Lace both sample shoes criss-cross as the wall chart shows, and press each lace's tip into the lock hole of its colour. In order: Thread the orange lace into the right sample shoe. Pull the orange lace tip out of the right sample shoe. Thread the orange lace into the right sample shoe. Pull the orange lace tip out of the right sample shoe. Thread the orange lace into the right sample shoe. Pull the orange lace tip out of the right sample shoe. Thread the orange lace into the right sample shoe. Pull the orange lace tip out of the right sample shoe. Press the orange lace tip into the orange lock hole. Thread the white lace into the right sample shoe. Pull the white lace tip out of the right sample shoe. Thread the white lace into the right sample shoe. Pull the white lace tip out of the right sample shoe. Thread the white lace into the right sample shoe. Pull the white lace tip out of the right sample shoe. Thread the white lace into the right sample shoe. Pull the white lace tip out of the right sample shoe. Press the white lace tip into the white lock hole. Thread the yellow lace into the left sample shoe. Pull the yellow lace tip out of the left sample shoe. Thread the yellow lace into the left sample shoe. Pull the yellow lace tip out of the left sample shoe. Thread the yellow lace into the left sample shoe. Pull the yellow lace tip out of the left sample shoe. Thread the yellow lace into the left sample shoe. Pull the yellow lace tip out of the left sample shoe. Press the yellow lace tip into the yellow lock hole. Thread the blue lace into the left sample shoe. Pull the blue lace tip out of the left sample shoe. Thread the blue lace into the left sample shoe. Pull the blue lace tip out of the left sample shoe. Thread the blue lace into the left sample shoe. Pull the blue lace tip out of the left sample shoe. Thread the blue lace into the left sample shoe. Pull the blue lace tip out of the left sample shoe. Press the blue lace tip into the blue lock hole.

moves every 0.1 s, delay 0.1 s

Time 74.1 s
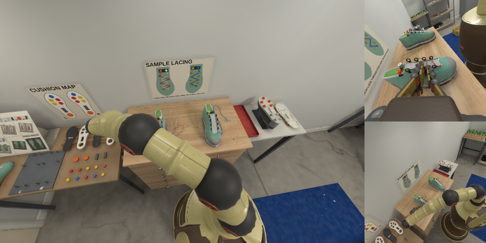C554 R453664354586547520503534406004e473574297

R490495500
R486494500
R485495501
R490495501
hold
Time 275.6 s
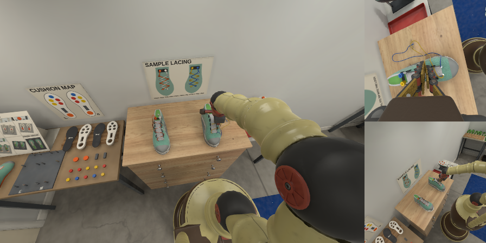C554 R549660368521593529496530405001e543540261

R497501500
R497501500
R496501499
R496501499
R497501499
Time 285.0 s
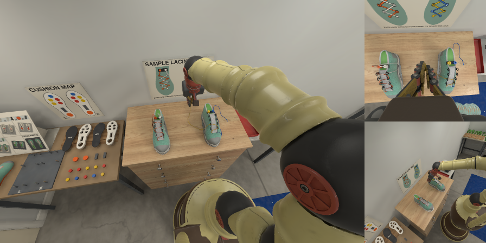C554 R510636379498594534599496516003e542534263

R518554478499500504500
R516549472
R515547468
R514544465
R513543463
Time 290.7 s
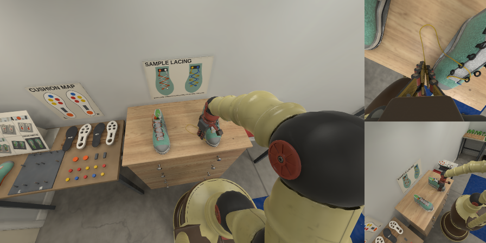C554 R526669355489599509570501571002e542536267

R508477514510466503500
R508478514511466502500
R508480514512466501500
R508481513513466500500
R508482513513467500500
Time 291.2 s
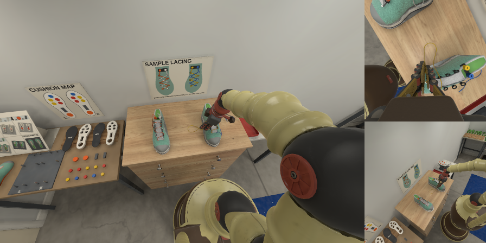C554 R529658362478596518517486597002e543536262

R510483514513469500500
R514490515511475499500
R519497517508483499500
R520504515505491499500
R519507513502497500500
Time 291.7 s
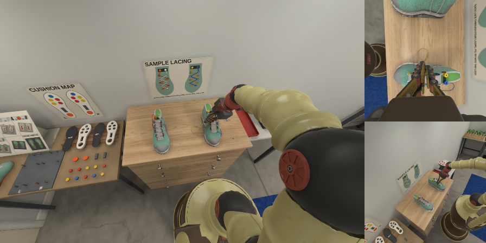C554 R536654369470592524480470593002e544538265

R513505508
R508502503
R503500501
R502499500
hold
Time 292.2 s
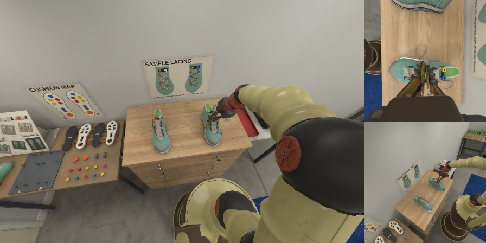C554 R540656372470592524480469593002e545539268

hold
hold
hold
hold
hold
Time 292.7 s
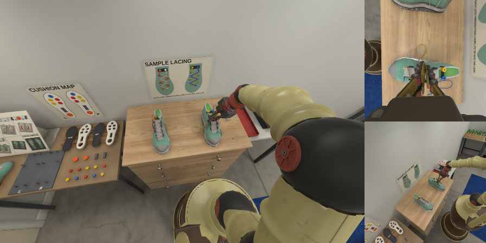C554 R540655372470592524480469593002e545539268

hold
hold
hold
hold
hold
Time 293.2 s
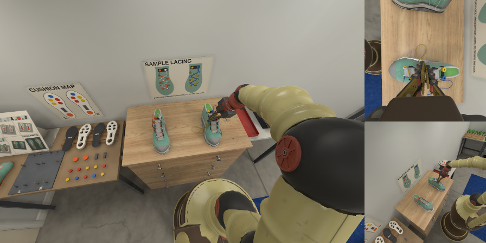C554 R540656372470592524480469593002e545539268

hold
R503501499
R504503499
R505503499
R505501500
R505500501
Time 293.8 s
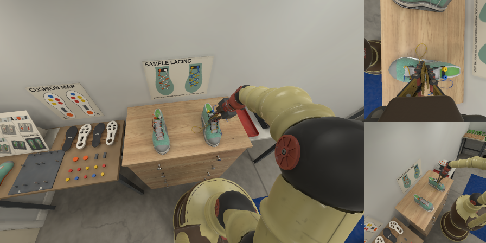C554 R541657371470592524480469593002e545539268

R505500502
R506501502
R506501502
R505501501
R505500502
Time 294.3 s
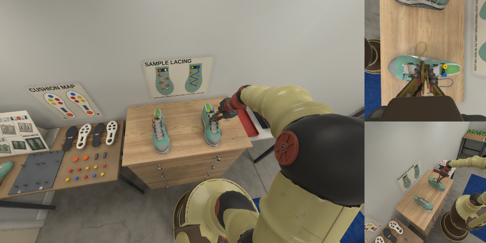C554 R543657373470592524480469593002e546539270

R506500502
R506500502
R505500501
R505500501
R504500501
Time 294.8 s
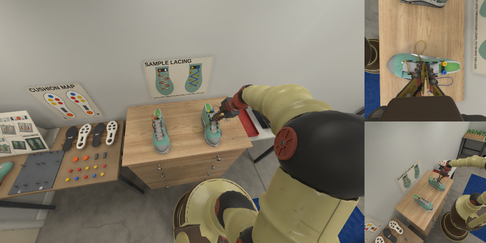C554 R545658373470592524480469593002e547539271

hold
hold
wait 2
R502500500500500500514
R502500500500500500510e497510491
hold
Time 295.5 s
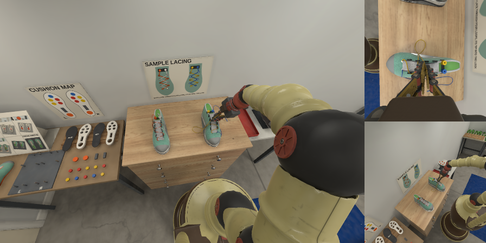C554 R546658374470592524480469593002e547540271

Re497507492
R502499500
hold
hold
hold
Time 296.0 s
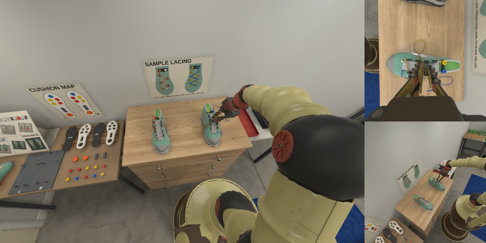C554 R546658374470592524480469593012e546541271

R503495499500500502500
R507487497499499505500
R512484498496498512500
R515490502492495522500
R516497507491494529500
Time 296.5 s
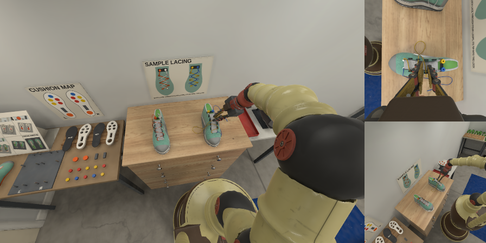C554 R549653373459589520481470594012e551542277

R515500509492495529500
R511500506495496522500
R507501502497498512500
R503500500499499505500
R502500499
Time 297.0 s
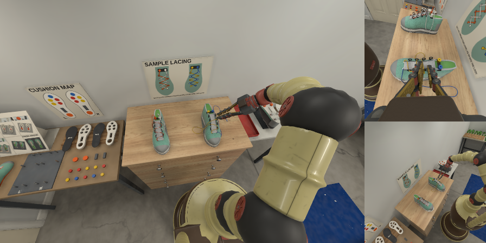C554 R554653376429570507485474595012e563549293

hold
hold
hold
hold
R503502500499499506500
R505505500498499512500
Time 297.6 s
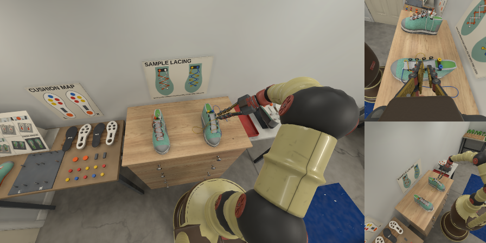C554 R554653376428569507485474595012e564550295

R507508501497498515500
R506507501498498515500
R505507501498498515500
R505507500498499515500
R505508500498498514500
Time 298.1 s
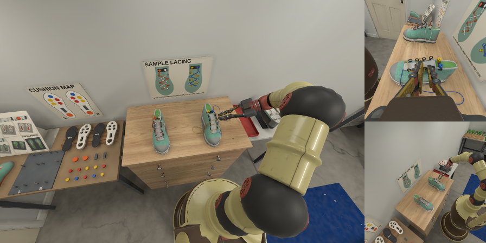C554 R556657377413549502488475596012e575561307

R503507500498498513500
R499505500498499508500
R496503499499500504500
R494501499
R495502498
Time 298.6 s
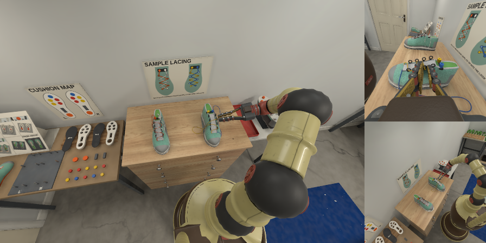C554 R556660377406535498489476597012e579567312

R497501499
hold
hold
R501499500500500500489
R502499500
R504498500
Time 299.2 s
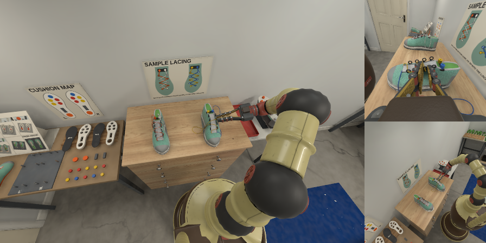C554 R554661377407535498489476597012e579567313

R506496500
R509495500
R512496501
R516497502
R518496502
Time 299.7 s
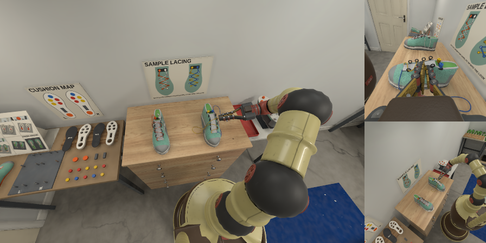C554 R558659377407535499489476597002e581567313

R513497501
hold
hold
hold
hold
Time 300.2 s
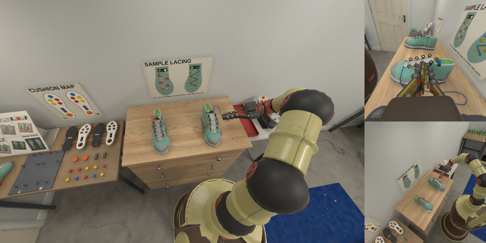C554 R562659378407536499489476597002e582568313

hold
R510489504501501491500
R518478508500502481500
R524466509497505475500
R524461507492509475500
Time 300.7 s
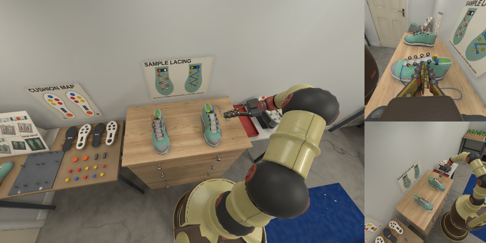C554 R566653380414550500488478597000e577559307

R522454505486516481500
R519450503482522487500
R515459500484521492500
R509477500492512496500
R503494499
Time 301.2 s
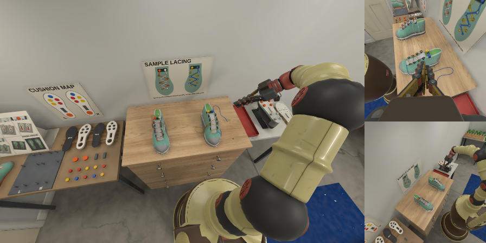C554 R575632382432573508515503599000e569546296

Re499503500
hold
hold
hold
R498510498501494505514
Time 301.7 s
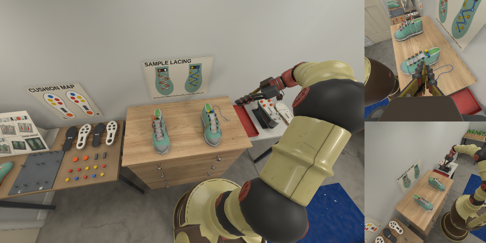C554 R575632382432573508516503599000e569546295

R495522498501488510512
R492534499501484514500
R491536500503483516500
R489539498504484518500
R490538497505485519500
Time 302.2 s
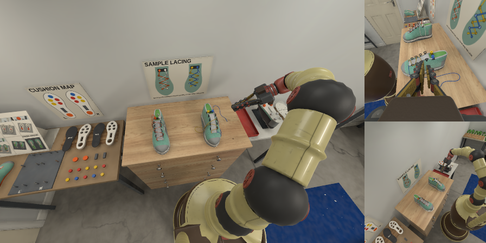C554 R571645382418557493492501600012e579560312

R489535496505487518500
R489532497505489516500
R486527496503493511500
R485522496
R485515496501500502500
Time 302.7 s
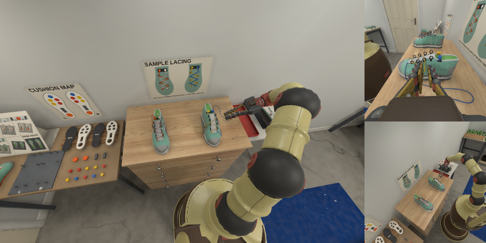C554 R564662380409535479474490596012e584576324

R488512495
R493507497500500500500
R497503498
hold
hold
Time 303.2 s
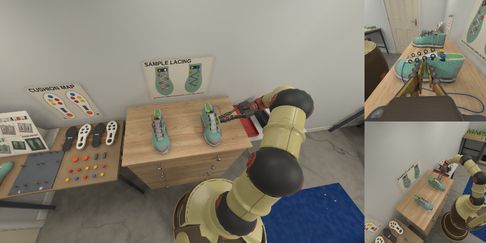C554 R560667380409535479474490596012e583577324

R501499499
hold
hold
hold
R500500499
R498501499
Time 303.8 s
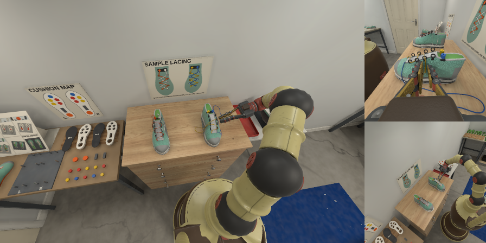C554 R560667379409535479474490596012e583577324

R496501498
R496501498
R497501498
R498501498
R498500498
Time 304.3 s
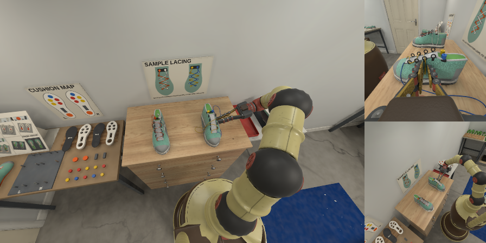C554 R557668379409535479474490596012e582577324

R498500498
R498500499
R499500499
R501499499
hold
hold
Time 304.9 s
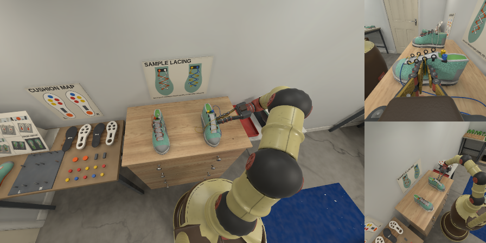C554 R556668379409535479474490596012e581577324

hold
hold
hold
R501499499500500500488
hold
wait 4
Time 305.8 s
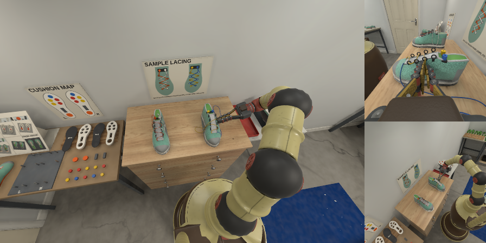C554 R556668379409535479474490596002e582577324

hold
hold
hold
hold
R511494501
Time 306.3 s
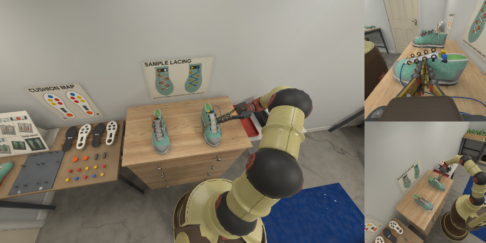C554 R556668379409535479474490596002e582577324

R520488503
R526484503
R524484502499501499500
R523481502497502497500
R521475503495504494500
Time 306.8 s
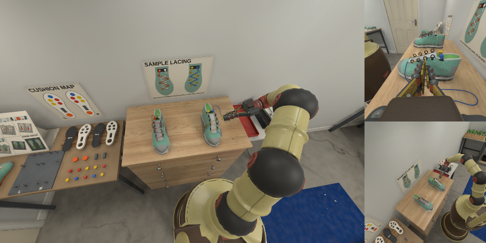C554 R567661380409536480475492597002e585575323

R519466502490509489500
R517458501485514483500
R515452499482518481500
R514450500482521481500
R513451500482523482500
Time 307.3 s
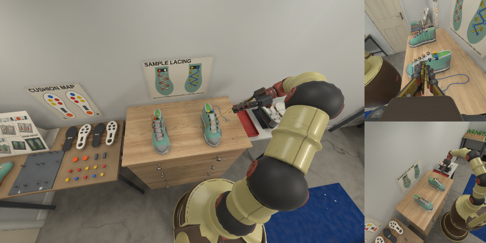C554 R575640381418557491503520598002e579557310

R514451501483524483500
R514451500485526484500
R514451500486527485500
R513451499488529486500
R513451500489530487500
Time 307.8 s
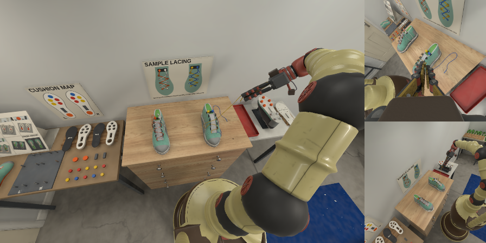C554 R581615382437578508554536576002e568540292

R513451500491531489500
R513452500492531490500
R513453500494531492500
R511456503496530493500
R506470513498522495500
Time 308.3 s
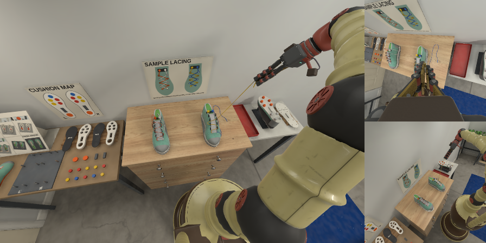C554 R587591382461589526590531530002e557532279

R500485523499512498500
R497499529500504500500
R496505529501501499500
R494517519501501497500
R491531508502501496500
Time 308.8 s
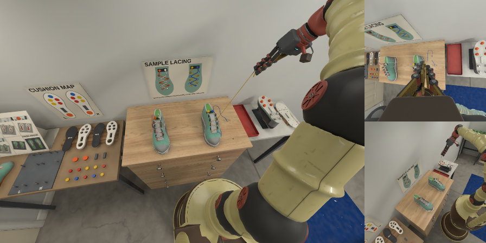C554 R585590395468590528594527520002e558533284

R488547497502501494500
R487557491502502492500
R486563490502502490500
R486564489502501490500
R486564488501501490500
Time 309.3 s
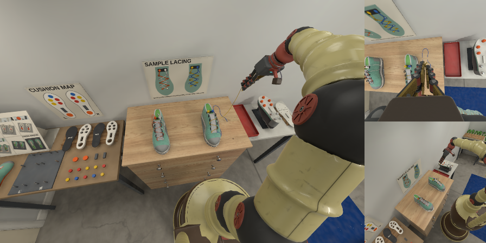C554 R577619393481593532597513518002e552534277

R488564485501502491500
R491562481501501493500
R494559476501501495500
R497554472501501496500
R500551470
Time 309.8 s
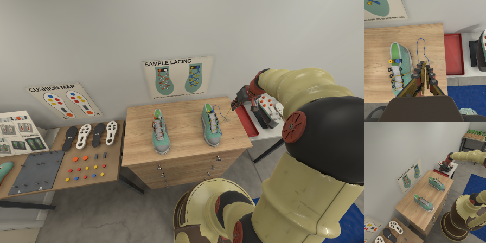C554 R573650384493594534599502516002e549537273

R502548468500500498500
R504547466
R505545466
R505543466
R505535468
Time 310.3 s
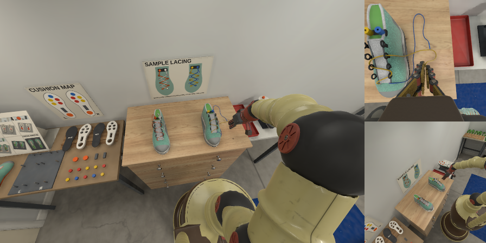C554 R574675368494594535599500516002e549542272

R505525471
R505515474
R504509476499500500516
R503503485
R502501494
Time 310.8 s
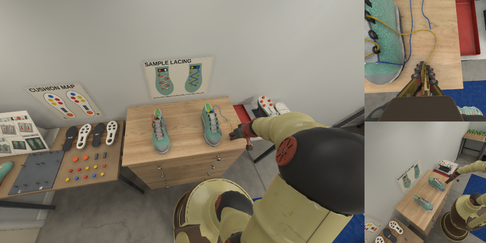C554 R576682355494594535599500516002e548544267

hold
hold
hold
hold
hold
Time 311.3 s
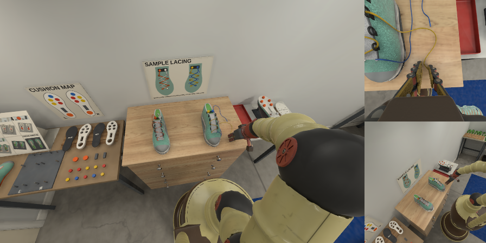C554 R576683355495594534599500516018e548544267

R501500501499500500500
R500498504491500499500e502499511
R499497509482500498500e507499526
R500496512478500497500
R500498512479500496500
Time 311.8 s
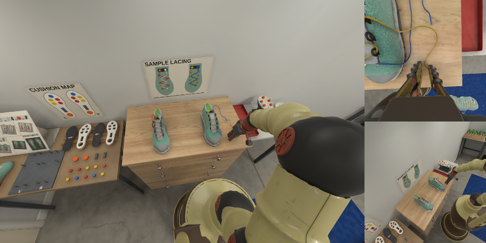C554 R575682358497599515599501516018e550544277

R501500508485500497500
R501501504492500498500
hold
hold
hold
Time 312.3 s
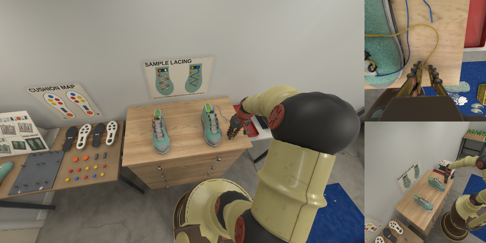C554 R575682360501600500599499516018e552545285

hold
hold
hold
R501501500500493501500
R502502499500487501500
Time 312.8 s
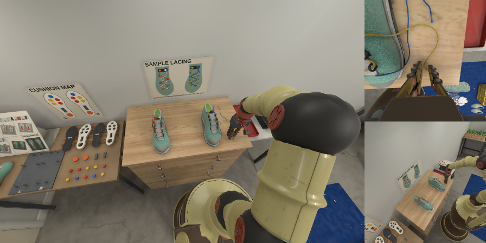C554 R575682360500600500598500519018e552545286

R502502499500484500500
R501501499500483500500
R501502499500483500500
R501502499500484500500
R501503499500486500500
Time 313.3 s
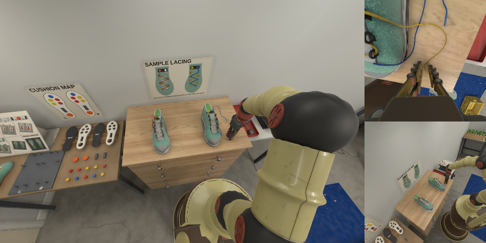C554 R575684359500600500588500547018e553545286

R501505499500488500500
R501507499500493500500
R501507499
hold
R501503499500500500491
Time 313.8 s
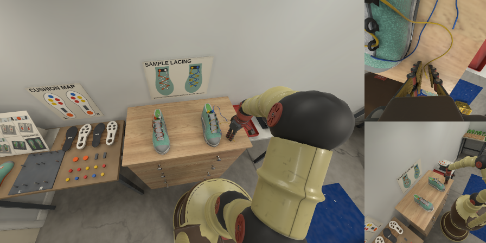C554 R575686360500600500583500556018e553546288

R501503499500500500491
R501503499500500500491
hold
R502503499500500500492
R501502499500500500491
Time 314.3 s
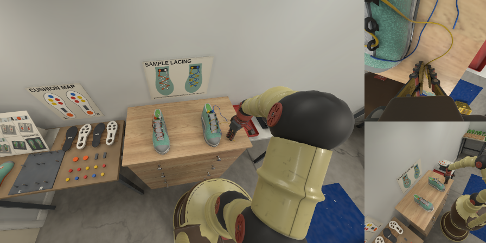C554 R575686360500600500582500557008e553546288

R501502499
hold
hold
hold
hold
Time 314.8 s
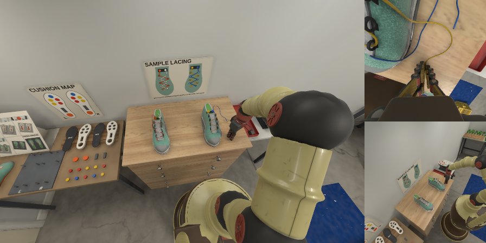C554 R575686359500600500582500557002e553546288

hold
R501490500501502500500
R500479501501506500500
R497473505503517499500
R494475507504528498500
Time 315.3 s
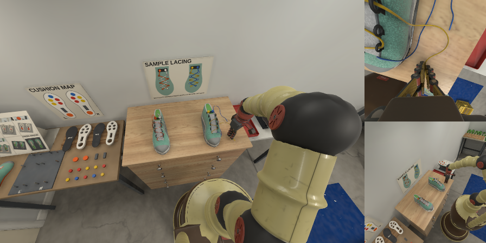C554 R574680360501600502588498547002e551543283

R492477509505534498500
R492477510506535499500
R492477511507536500500
R493477511507536500500
R493479510507536501500
